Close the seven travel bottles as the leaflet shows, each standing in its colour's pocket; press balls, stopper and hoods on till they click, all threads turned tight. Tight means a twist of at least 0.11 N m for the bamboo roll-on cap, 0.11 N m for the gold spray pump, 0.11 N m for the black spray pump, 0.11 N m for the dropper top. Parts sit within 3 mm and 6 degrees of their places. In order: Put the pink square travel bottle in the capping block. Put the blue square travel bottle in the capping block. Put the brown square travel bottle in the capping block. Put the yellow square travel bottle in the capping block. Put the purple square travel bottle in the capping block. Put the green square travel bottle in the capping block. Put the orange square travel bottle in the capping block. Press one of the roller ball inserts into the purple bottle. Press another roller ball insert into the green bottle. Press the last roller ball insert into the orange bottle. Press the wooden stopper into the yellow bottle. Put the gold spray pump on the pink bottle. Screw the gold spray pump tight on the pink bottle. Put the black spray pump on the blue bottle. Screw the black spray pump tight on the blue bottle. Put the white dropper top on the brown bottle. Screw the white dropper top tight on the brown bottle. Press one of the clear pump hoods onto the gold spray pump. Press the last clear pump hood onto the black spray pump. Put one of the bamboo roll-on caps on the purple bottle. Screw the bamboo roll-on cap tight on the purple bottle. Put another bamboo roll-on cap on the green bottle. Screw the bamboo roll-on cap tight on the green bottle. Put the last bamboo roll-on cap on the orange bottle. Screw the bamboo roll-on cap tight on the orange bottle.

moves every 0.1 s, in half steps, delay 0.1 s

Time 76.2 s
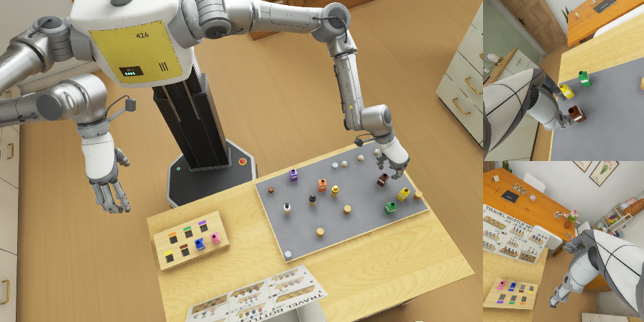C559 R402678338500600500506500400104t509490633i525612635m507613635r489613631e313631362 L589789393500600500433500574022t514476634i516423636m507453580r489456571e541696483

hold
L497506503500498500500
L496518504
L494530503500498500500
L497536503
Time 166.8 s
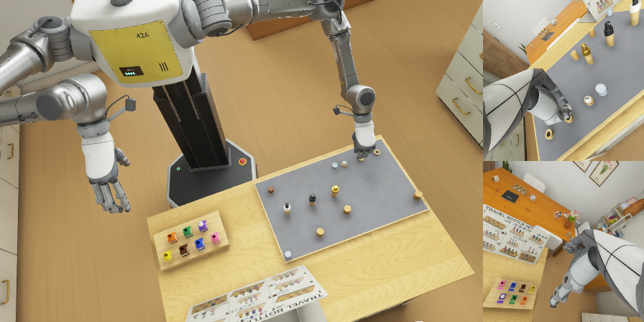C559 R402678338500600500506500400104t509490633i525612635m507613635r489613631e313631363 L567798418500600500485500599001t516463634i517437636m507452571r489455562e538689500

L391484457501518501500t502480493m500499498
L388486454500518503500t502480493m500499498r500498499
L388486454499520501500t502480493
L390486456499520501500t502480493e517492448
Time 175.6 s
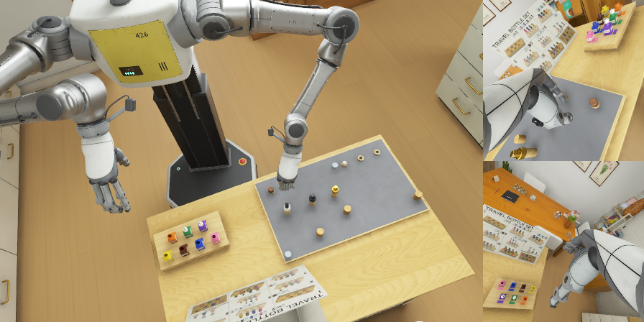C559 R402678338500600500506500400104t509490633i525612635m507613635r489613631e313631362 L501790390499600500525500597015t515471634i516426636m507453580r489456571e545687470

L607512550499482499500
L606510551500482500500
L606510551500480500500
L606510548500480497500
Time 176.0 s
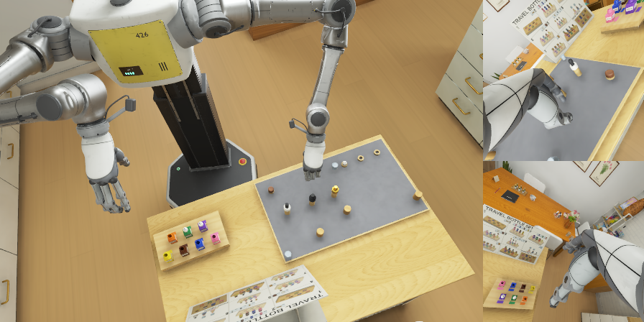C559 R402678338500600500506500400104t509490633i525612635m507613635r489613631e313631362 L523793400499600500512500599015t515471634i516426636m507453580r489456571e544684485

L606512548500480497500
L606514548499480499500
L599518547499482499500
L586526542500484497500
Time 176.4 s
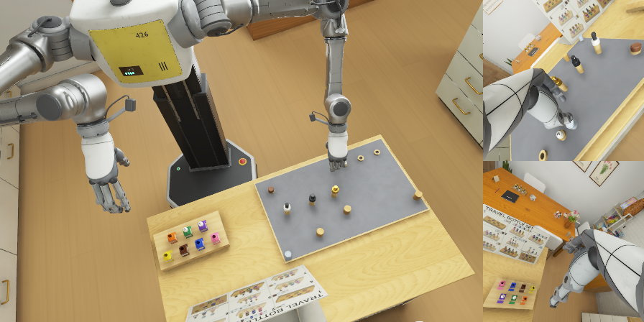C559 R402678338500600500506500400104t509490633i525612635m507613635r489613631e313631362 L545796409499600500498500600015t515471634i516426636m507453580r489456571e540686496

L567532533501488499500
L540538520501492499500
L518538510
L503530503
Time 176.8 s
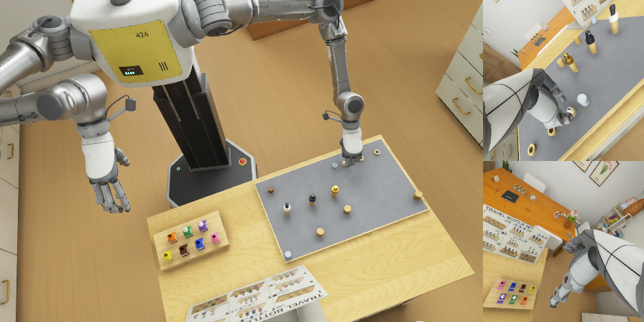C559 R402678338500600500506500400104t509490633i525612635m507613635r489613631e313631362 L558803415499600500491500600015t515471634i516426636m507453580r489456571e537692499

L499516501499500499500
hold
hold
hold
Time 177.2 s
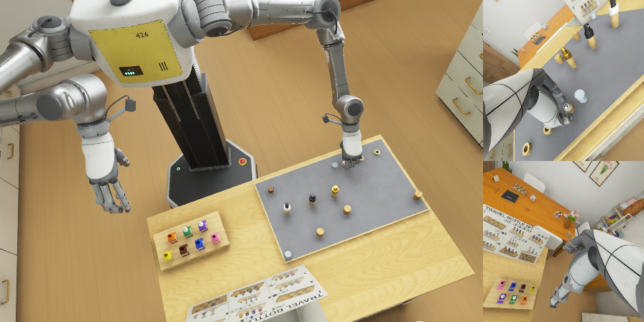C559 R402678338500600500506500400104t509490633i525612635m507613635r489613631e313631362 L558807415500600500491500600015t515471634i516426636m507453580r489456571e536697499

hold
L497500503t500497500i500505500
L496502501t501495500i501507500
Lt501495500i501507500
Lt501495500i501507500
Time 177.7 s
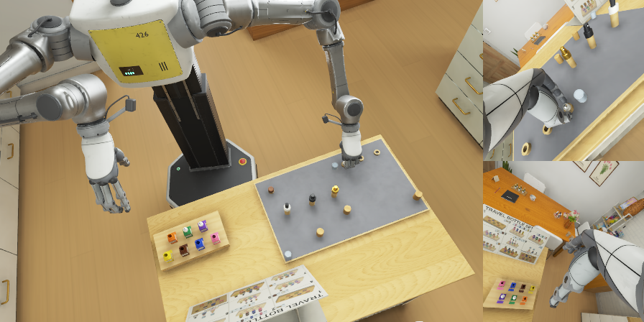C559 R402678338500600500506500400104t509490633i525612635m507613635r489613631e313631362 L558807415500600500491500600009t516468634i517432636m507453580r489456571e535698499

Lt501496500i501507500
Lt501496500i500502499
Lt500497499i500506498
Lt500493498i501511497m500500498r500500498
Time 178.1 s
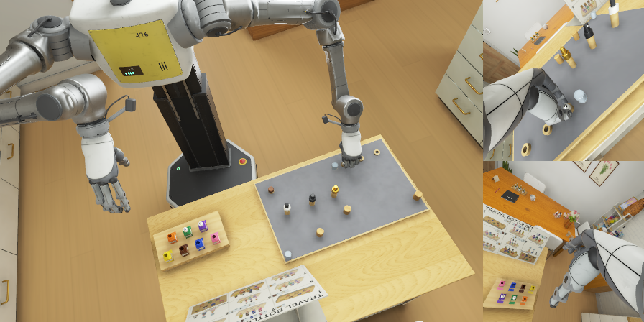C559 R402678338500600500506500400104t509490633i525612635m507613635r489613631e313631362 L558807415500600500491500600004t516464635i517435636m507453581r489456571e535698499

Lt501492498i502512497m500500497r500500497
Lt501491497i502512496m500500496r500500497
L498492504t501488497i502513496m500500496r500500497
L497484503t501487496i502514495r500500497
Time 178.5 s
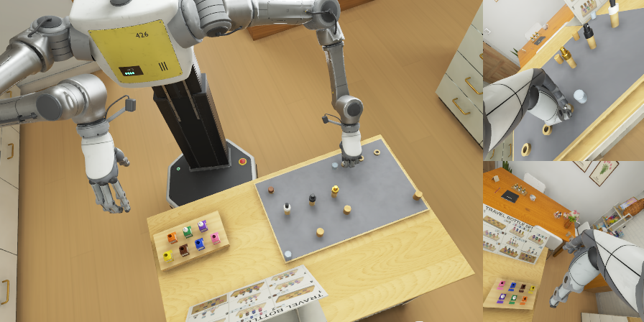C559 R402678338500600500506500400104t509490633i525612635m507613635r489613631e313631362 L558807415500600500491500600002t516464634i517438636m507453577r489456568e535698499

L493468501t501486496i502515495m500500497r500499497
L486456497500502500500t501486495i503517494m500500497
L462454486500506500500t501484495i503517494m500500497r500499498
L437460474500510500500t501483494i503518493m500499497r500499498
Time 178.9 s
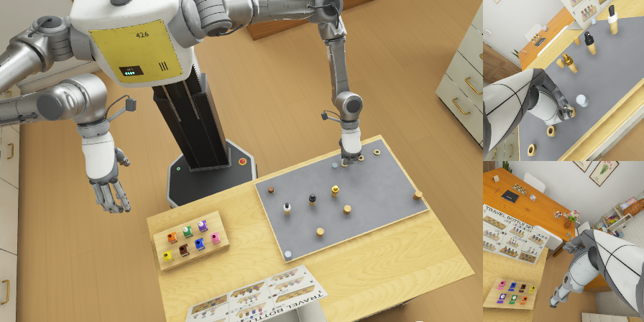C559 R402678338500600500506500400104t509490633i525612635m507613635r489613631e313631362 L556801414500600500491500600002t516464634i517438636m507453573r489455565e537692500

L413468463500514500500t501482494i503519493r500499498
L399476457500518500500t502481493i504520492m500499498r500499498
L392482456500520500500t502480493i504521492m500500498
L391484454500520500500t502479492r500499499e520490443
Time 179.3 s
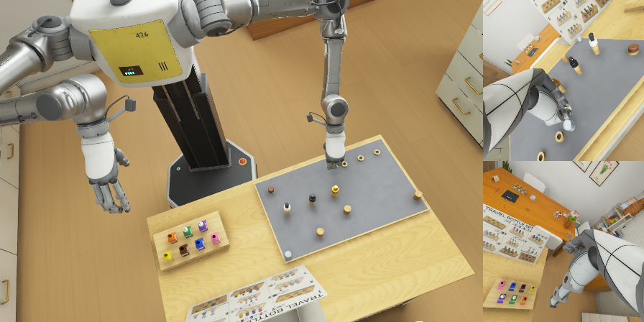C559 R402678338500600500505500400104t509490633i525612635m507613635r489613631e313631362 L538795407500600500502500600002t516463634i519438636m507452570r489454562e540686496

L390486456499520501500t502480493i502522491m500500498r500499499e520492431
L391484454500518503500t502480493e518496426
L391484454500518503500t502480493e514502424
L390486456501520501500
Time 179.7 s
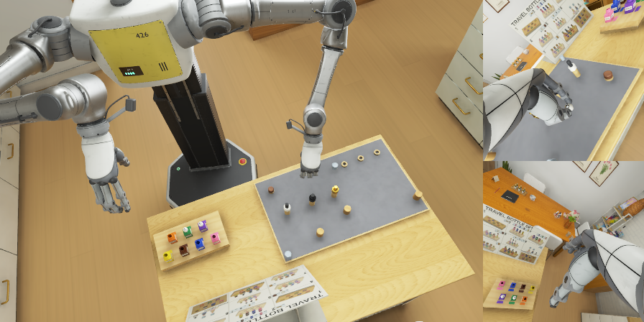C559 R402678338500600500505500400104t509490633i525612635m507613635r489613631e313631362 L515792397500600500515500599000t516462634i529440636m507452568r489453561e544684484

L391486454500520500500t504480493i492521490
L391484454500520500500
L390484456500518500500t505480493r500500499
L391486457501518501500t506479493i502520492
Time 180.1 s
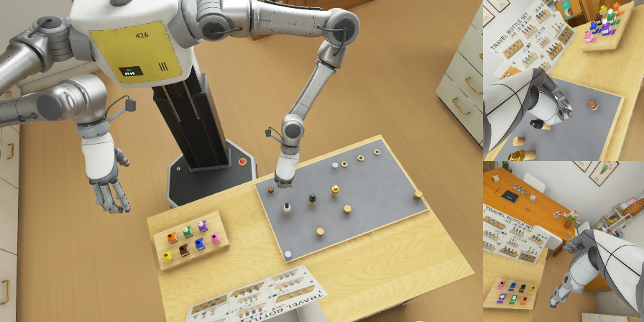C559 R402678338500600500505500400104t509490633i525612635m507613635r489613631e313631362 L493790387500600500529500596002t516463634i518438636m507452568r489453561e545687468

L390486456500518503500t506479492
L390484456499520501500t506479492
L390484456500520500500t506479493e474540412
L391486454500518500500t506479493e469538406
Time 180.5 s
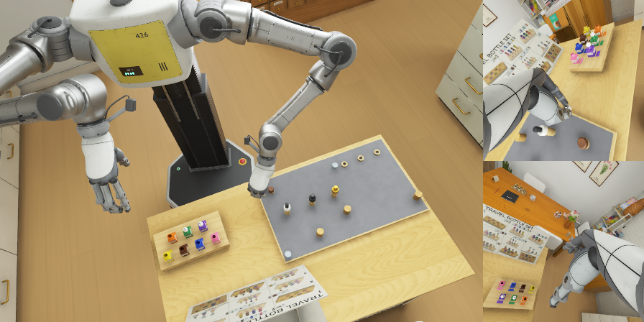C559 R402678338500600500505500400104t509490633i525612635m507613635r489613631e313631362 L471788378500600500541500591002t516463634i518438636m507452568r489453560e542696452

L390486453500518500500t506479493e462538404
L390486456500518500500t506479493e456538407
L391484457500520500500t506479493e450532407
L391486457500520500500t506479493e446528405
